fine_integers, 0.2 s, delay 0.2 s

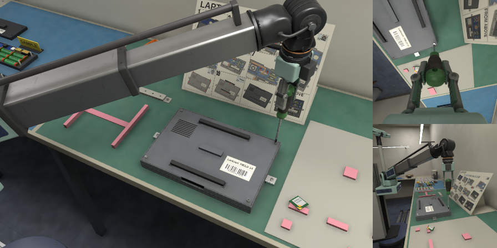R 596 -742 208, 0 0 -100, 96 -29 0, 31. Base. Camera -59 -847 820, 58 35 -74, 46 -88 -6
59586,-74170,20774,-25268,-18653,44,3088,0,0,0

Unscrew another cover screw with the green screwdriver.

59216,-74196,20728,-31393,-1561,4,2169,3,-21,-1
